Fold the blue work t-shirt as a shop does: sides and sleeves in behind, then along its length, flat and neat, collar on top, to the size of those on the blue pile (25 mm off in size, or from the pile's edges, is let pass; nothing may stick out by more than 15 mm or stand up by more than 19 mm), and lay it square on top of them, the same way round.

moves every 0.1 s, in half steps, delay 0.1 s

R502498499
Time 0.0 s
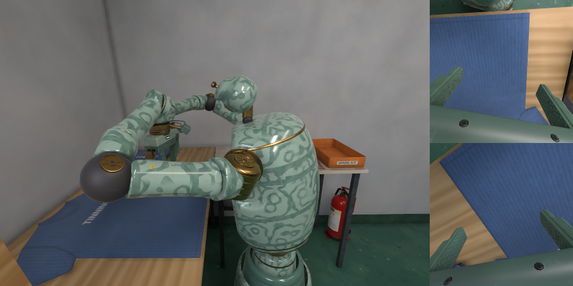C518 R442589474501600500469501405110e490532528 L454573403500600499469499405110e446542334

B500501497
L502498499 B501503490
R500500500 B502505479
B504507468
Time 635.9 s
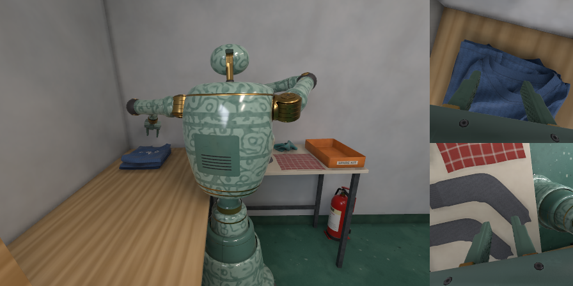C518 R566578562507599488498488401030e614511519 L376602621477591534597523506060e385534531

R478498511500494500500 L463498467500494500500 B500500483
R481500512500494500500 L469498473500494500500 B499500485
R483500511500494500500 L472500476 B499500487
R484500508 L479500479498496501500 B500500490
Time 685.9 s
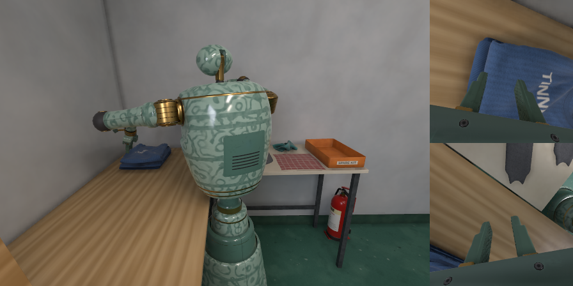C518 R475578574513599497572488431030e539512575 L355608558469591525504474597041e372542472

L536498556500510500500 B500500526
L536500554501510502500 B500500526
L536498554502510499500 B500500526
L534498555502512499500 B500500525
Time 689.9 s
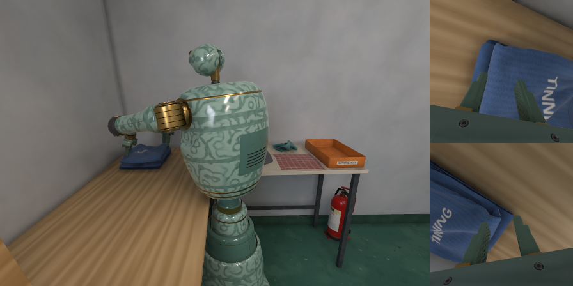C518 R414601555481597513562522425036e489526574 L354612557467590527503473596041e387547472

R466534499497532517503 L500508496501500502500
R468532498497532517500 L498508496
R470530499495532518500 L498510496
R473530500495532518500 L501508497
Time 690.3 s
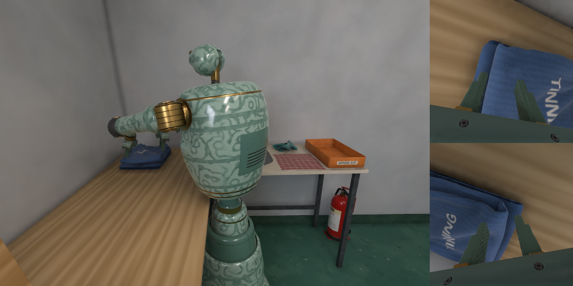C518 R406608555474595515540525412039e486531571 L354614556466590527503472596041e387549471

R475528499496532515500 L501508497
R477526498496532515500 L500508496
R479524499496532515500 L500510496499500503500
R487520500496528515500e493508490 L501508497
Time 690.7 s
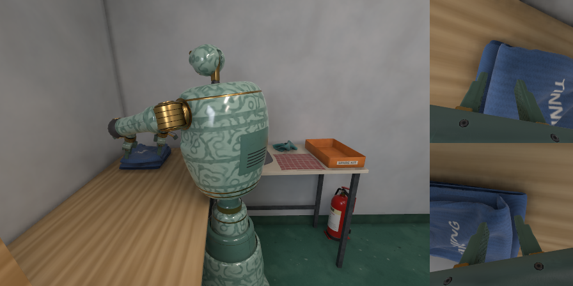C518 R401614555467592520516526405039e483536568 L354616556466590527503472596041e387550471

R491514500497524513500 L502506499
R496508500498516510500 L501504497
R497506499498510505500
R500502500499506503500 L500500500
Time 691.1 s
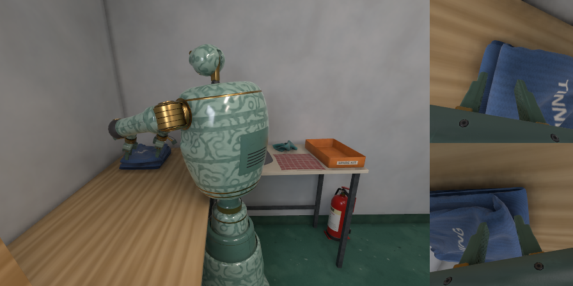C518 R399617555463590523499524403039e482538566 L354617555465590527503473596041e388550471

hold
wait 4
L501500497
hold
hold
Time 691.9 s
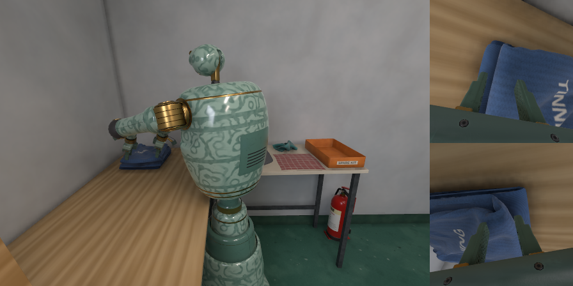C518 R399618555463590523497524403039e481538566 L354617555465590527504473596041e388551471

hold
R495510503498500501503 L497510504497498504500
R488520504496500500500 L495520507494498505500
R487526504494500501500 L494526510492498506500
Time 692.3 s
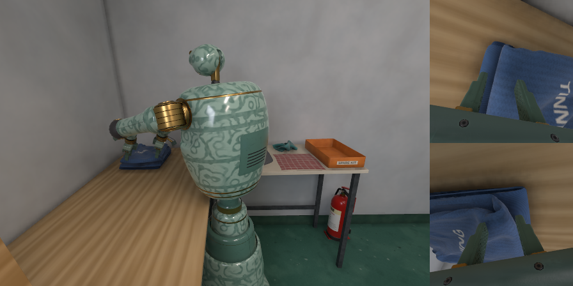C518 R398619555463590523497523403042e481539566 L353619556464590525503474596041e388551471

R485526505494500501500 L493524508492498506500
R486526503494500501500 L493524508492498506500
R487524502494500501500 L493522508492498506500
R492516502 L496514504
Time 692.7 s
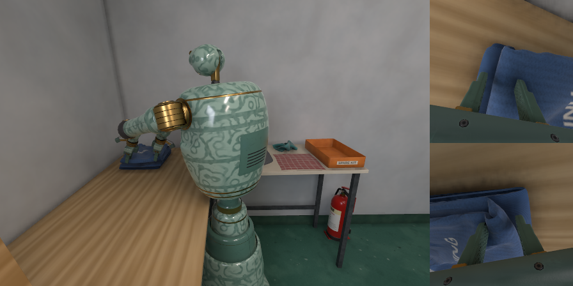C518 R395625556463591518497518402042e480545563 L352625558460589520503480598041e394554479

L498504501499500503500
hold
L501498497
R501498502
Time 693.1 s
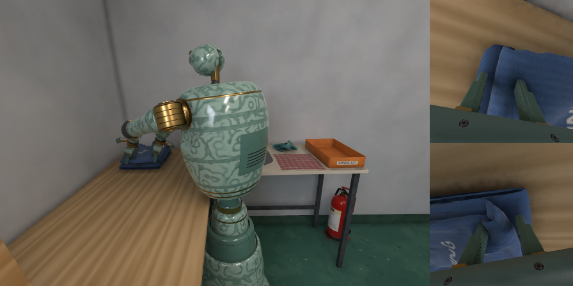C518 R395626556463591517497517402042e480547562 L351626558458589519503481598041e397555482

hold
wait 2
R500500500 L500500500
R500502500 L500502500
R501502497
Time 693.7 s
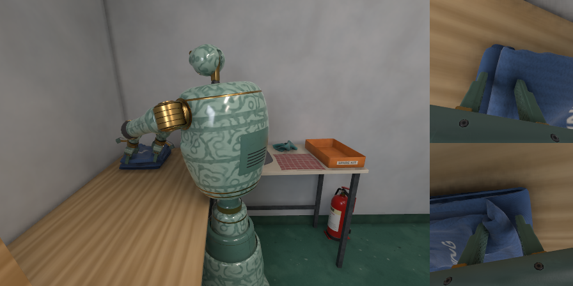C518 R395626557463591517497517402042e480547562 L351626558458589519503481598041e396555481

hold
hold
hold
R500502500 L502502499
L502504499
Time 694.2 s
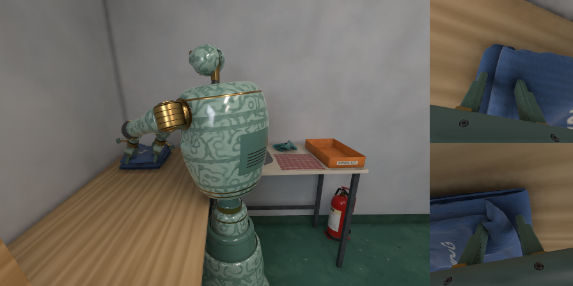C518 R395626556463591517497517402042e480547562 L351626558458589519503481598041e397555482

hold
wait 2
R500502500 L499502498
R500504500 L499504498
hold
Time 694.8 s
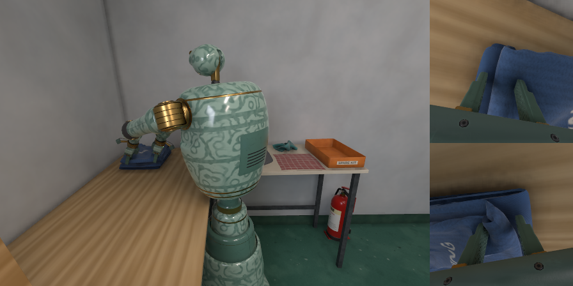C518 R394627557463591517497517402042e480548562 L351627558458589519503481598042e397555482

hold
hold
R502502499 L500504500
hold
R500502500
